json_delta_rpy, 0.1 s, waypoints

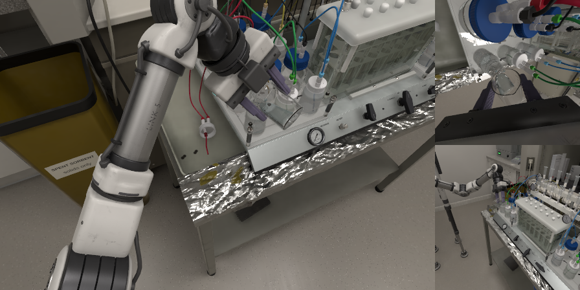R 599 473 933, 57 -21 -79, 82 23 53, 52. Camera 378 208 1283, 22 52 -83, 91 -41 -1

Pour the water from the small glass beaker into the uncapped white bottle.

{"arm": {"position": {"x": -0.1, "y": -0.1, "z": 0.5}, "rotation": {"roll": -2.0, "pitch": -0.7, "yaw": 0.1}, "grip": 0.42}}
